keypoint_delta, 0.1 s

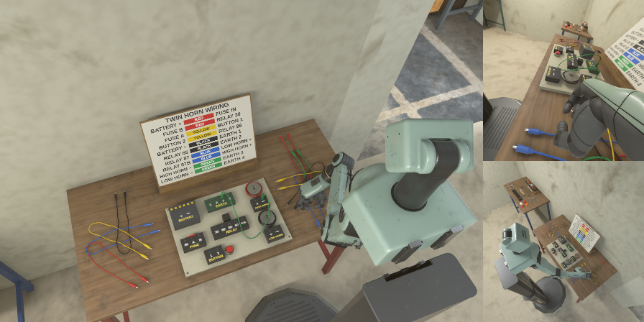R 345 1517 777, 10 95 -28, -99 8 -7, 9, tips 22 37 129, 24 76 131, 8 53 90, -14 48 79. Base. Camera 1574, 2 83 56, 100 -3 0

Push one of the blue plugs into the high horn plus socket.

R515524492518486474510488468t500500500i500500500m500500500r500500500
